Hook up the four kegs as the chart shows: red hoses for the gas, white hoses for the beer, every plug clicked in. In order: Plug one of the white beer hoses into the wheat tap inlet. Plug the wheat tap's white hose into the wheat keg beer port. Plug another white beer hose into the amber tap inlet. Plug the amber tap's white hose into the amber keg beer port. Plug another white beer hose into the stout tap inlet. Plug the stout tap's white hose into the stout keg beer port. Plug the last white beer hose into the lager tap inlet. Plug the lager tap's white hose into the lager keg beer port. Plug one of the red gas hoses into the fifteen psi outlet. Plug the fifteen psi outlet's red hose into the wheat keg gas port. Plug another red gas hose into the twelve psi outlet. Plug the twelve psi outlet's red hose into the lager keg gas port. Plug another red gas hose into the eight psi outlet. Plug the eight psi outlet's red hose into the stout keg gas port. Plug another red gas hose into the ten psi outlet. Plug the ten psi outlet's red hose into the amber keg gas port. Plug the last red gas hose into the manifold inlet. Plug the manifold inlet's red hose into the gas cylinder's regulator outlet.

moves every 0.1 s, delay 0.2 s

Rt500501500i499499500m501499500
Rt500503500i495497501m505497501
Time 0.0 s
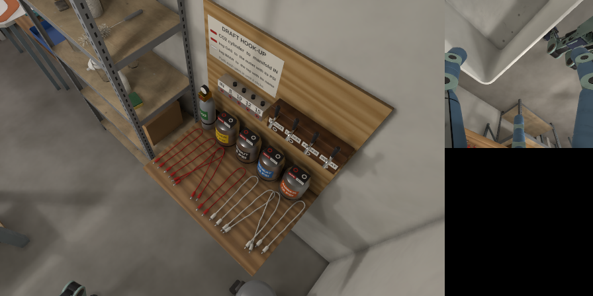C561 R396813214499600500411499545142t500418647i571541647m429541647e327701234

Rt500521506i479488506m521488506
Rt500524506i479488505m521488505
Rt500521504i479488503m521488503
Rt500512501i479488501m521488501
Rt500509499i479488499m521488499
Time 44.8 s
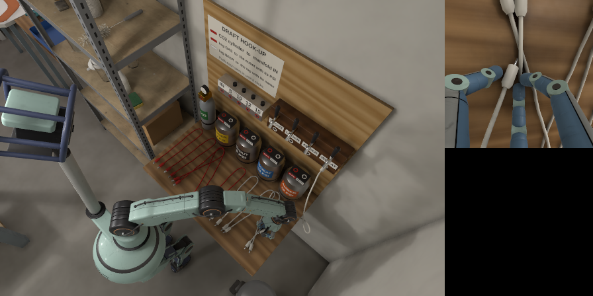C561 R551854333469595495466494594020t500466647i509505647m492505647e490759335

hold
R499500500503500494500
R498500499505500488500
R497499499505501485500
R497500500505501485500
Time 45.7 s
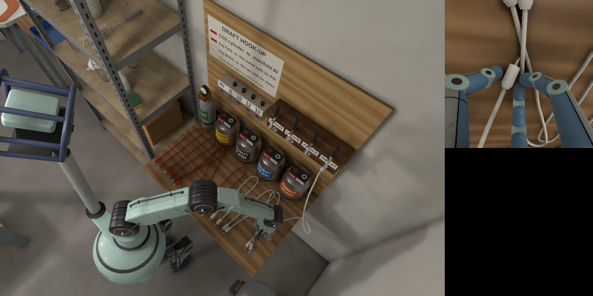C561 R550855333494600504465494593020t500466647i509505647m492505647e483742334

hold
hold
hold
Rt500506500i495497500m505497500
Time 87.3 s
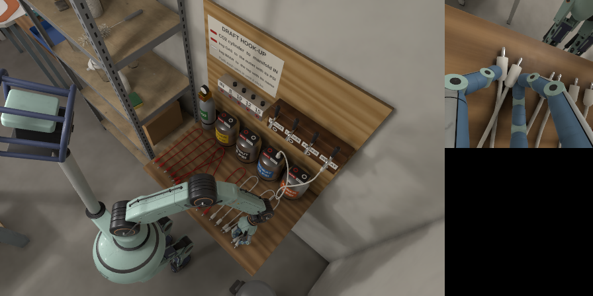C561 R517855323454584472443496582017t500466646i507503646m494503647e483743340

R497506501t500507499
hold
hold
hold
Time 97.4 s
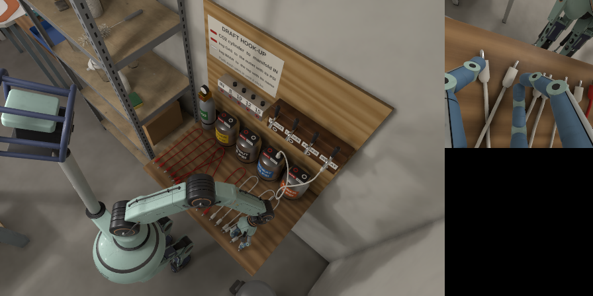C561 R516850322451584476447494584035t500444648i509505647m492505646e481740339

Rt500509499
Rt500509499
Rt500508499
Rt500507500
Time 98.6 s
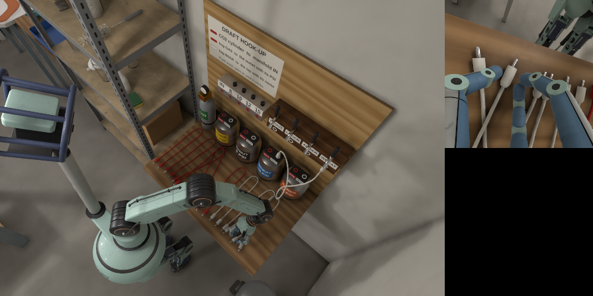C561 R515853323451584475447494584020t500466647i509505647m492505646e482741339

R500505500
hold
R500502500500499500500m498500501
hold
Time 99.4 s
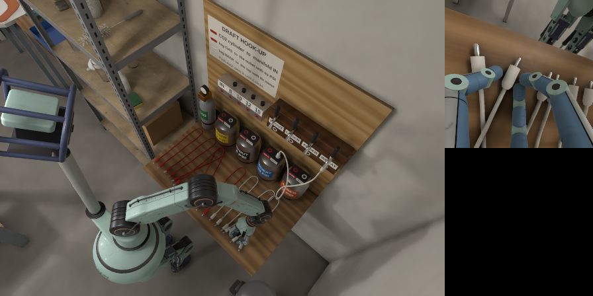C561 R515856323452584475446494584019t500467646i509505647m493505646e483743340

Rt500505500
Rt500505500
Rt500505500
Rt500501500i495499498m502499499
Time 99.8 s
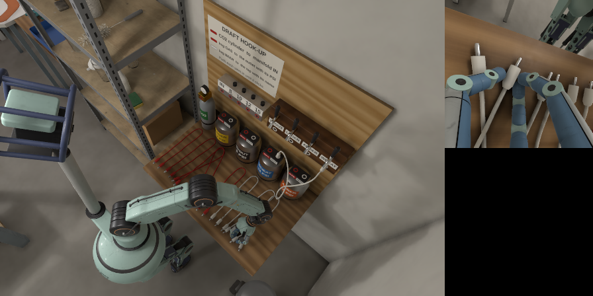C561 R515856323452584475446494584012t500472647i508502648m495503647e483743340

Rt500509496i484493490m512493492
Rt500518492i474487481m522487483
Rt500523489i469484473m529484475
hold
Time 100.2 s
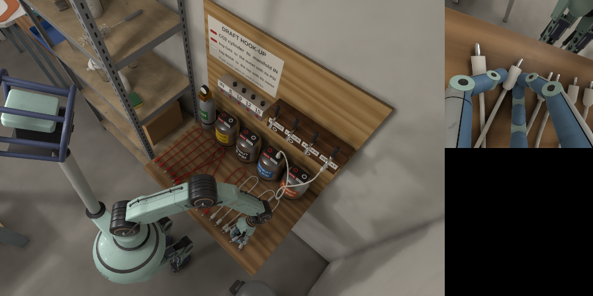C561 R515857323452584475446494584009t500475646i506502647m495502646e483743340

hold
hold
R503488503t500528485i464481464m534482466
R507473505t500529484i462481462m535481464
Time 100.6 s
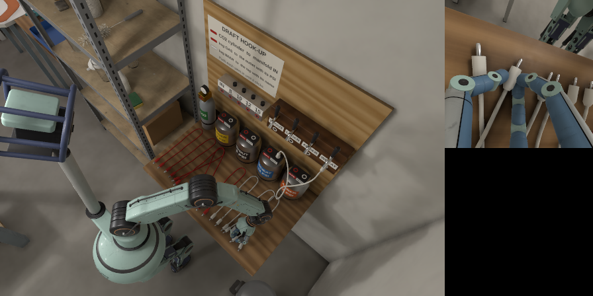C561 R515857323452584475446494584007t500476645i506501647m496501646e483743340

R510459507501500500500t500524488i467483470m530483472
R510451509502500501500t500520491i470485475m527485477
R509445510504500500500t500521489i469484472m529484474
R508441510505500500500t500524488i466482468m532482470
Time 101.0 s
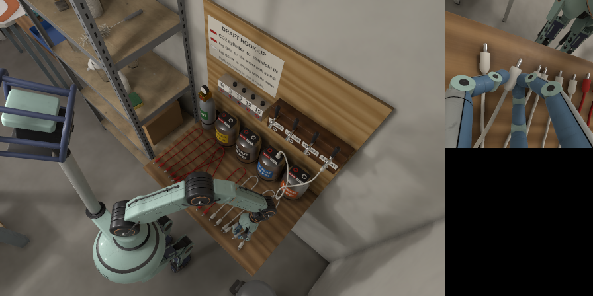C561 R518844326452584476446493584007t500477645i506501647m496502646e480739340

R508440509505500499500t500527485i463481463m534481465
R509441509505500499500t500529484i462480461m535480463
R509441509505500499500
R509441508505500498500
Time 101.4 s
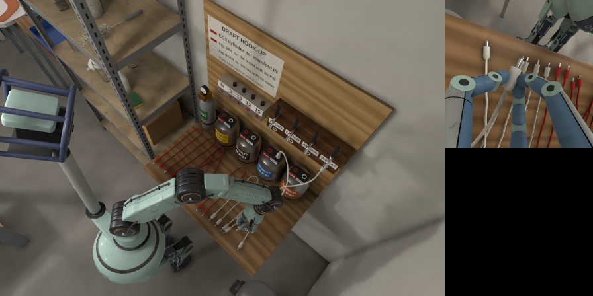C561 R522818330453586481446489583006t500477645i506501647m496502646e473729339

R509441507506499497500t500528484
R508443507506500496500
R509442508506501494500
R510442508507504492500
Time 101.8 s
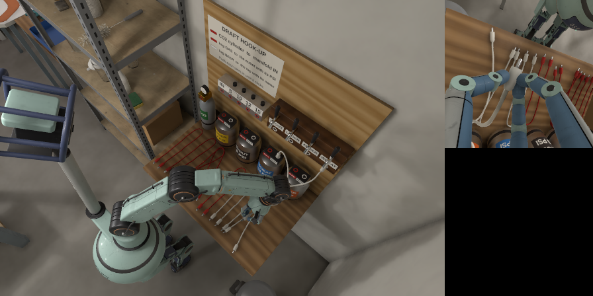C561 R526793334457590488444484582006t500477645i506501647m496502646e468722338

R512447509508511490500
R513450510509518489500
R512460510509524491500
R511467509509530494500
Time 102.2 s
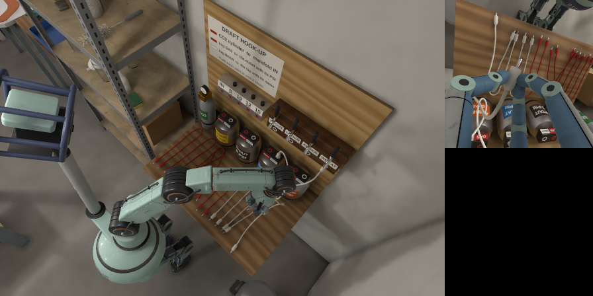C561 R532769338470595502452483586006t500477645i506501647m496502646e464719336

R510475508509533497500
R508479506508533499500
R507481506508533501500
R507482506508533503500
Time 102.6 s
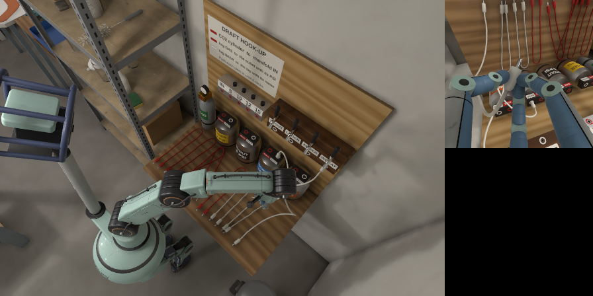C561 R537755343483596524492474596006t500477645i506501647m496502646e463717332

R507484505508533503500
R507484505507533503500
R506483506507533502500
R506483506508533501500
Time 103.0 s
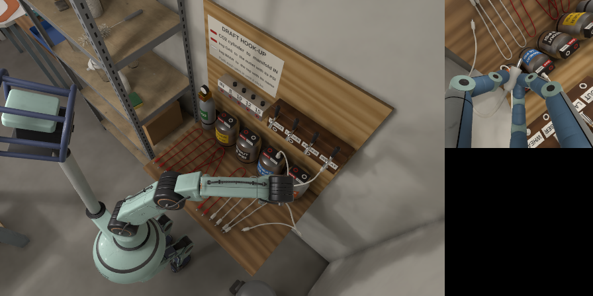C561 R540748346496592540540465585006t500477645i506501647m496502646e460714329

R507483506508533500500
R508482506508534499500
R508481507508534496500
R508480508507532493500
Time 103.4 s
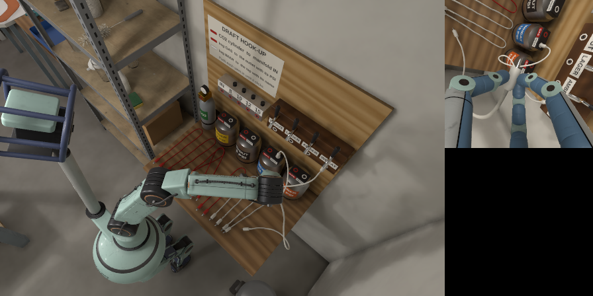C561 R544740349516587547575458551006t500477645i506501647m496502646e451708330

R510480510505532489500
R513482511503530486500
R515485513501526483500
R517490514499521480500
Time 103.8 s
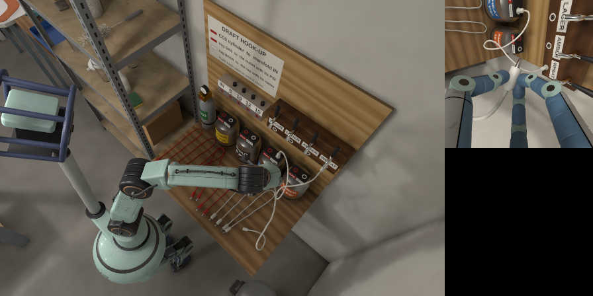C561 R549732352548579539584446507006t500477645i506501647m496502646e436701334

R519495515496516477500
R521500517493510476500
R522504519491504475500
R521508521491499475500
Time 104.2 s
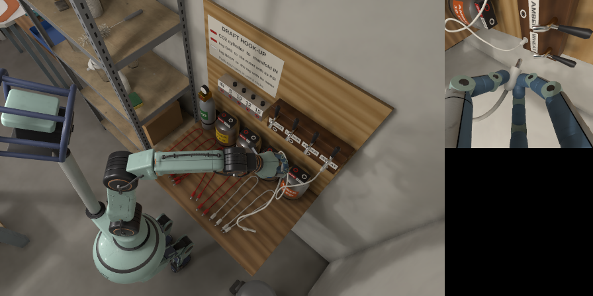C561 R558728357577561519563424487006t500477645i505501647m496502646e424697338

R519513522492495475500
R517517523493493476500
R514523521494495478500
R510527520496499480500
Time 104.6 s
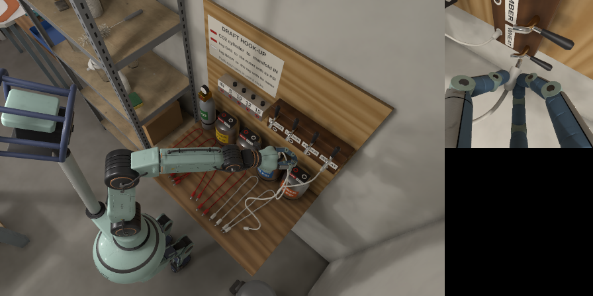C561 R567731366594531516532405497006t500477645i505501647m496502646e423697340

R508531517497505483500
R508533514497511485500
R508533512497516488500
R509533512497519490500
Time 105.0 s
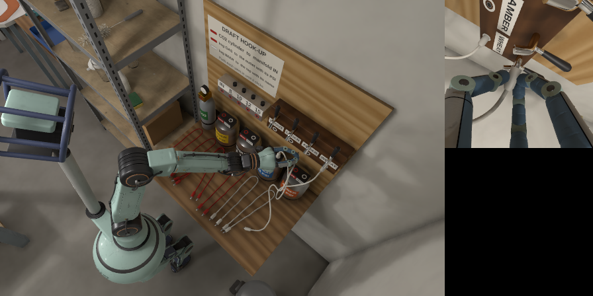C561 R571742374599506513506400502006t500477645i505501647m496502646e432700343

R511533513497518493500
R514533514497514495500
R515529513498508497500t500526486i464481464m533481466
R515523511t500523488i467483469m531483471
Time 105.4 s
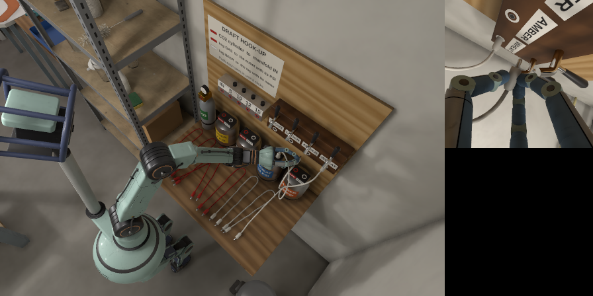C561 R576756378599493488494400507006t500477645i505501647m496502646e446710354

R509511506t500520491i469484474m528484476
Rt500519491i470485475m527485477
R500500500t500521490i469484472m529484474
Rt500520490i470485474m527485476
